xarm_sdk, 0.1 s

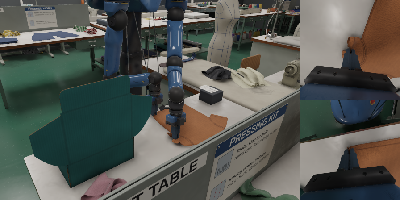R 305 -120 19, 2 -1 -100, 0 100 -1, 6. L 559 -180 28, 12 -3 -99, 1 100 -3, 3. Base. Camera 1221 -877 724, -70 55 -46, 61 79 3
right.set_servo_cartesian([305.5, -119.8, 19.3, -179.2, 1.0, 179.8])
right.set_gripper_position(54)
left.set_servo_cartesian([559.0, -179.7, 28.3, -178.1, 6.9, 179.5])
left.set_gripper_position(27)
base.move(0.0, 0.0, 0.0)

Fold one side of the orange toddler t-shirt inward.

right.set_servo_cartesian([304.4, -115.2, 28.0, -177.7, 3.2, 179.9])
right.set_gripper_position(67)
left.set_servo_cartesian([558.4, -169.3, 49.9, -174.6, 6.8, 179.5])
left.set_gripper_position(7)
base.move(0.0, -0.1, 0.0)
